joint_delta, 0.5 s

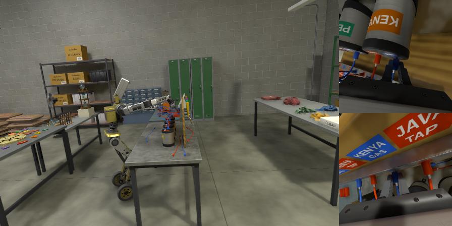R joints 109 44 -105 64 -89 61 -123, 664 -332 1033, 58 2 -82, -46 -82 -34, 15. L joints 75 3 -72 47 -85 36 -33, 661 -110 929, 44 -75 -49, 86 51 1, 15. Torso joints 350. Base. Camera -413 -2366 1500, 42 88 -21, 89 -44 -7

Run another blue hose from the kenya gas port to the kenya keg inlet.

R500500500500500500500515 L500500500500500500500515 B500500500
